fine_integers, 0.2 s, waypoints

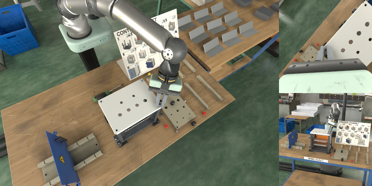R 789 115 239, 28 -26 -93, -68 -73 0, 10. Base. Camera 935 -81 750, -40 26 -88, 52 86 2
78883,11483,23891,27447,-10860,5376,957,0,0,0

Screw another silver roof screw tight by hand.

78805,11495,23911,26694,-12214,5229,18,0,-32,-1
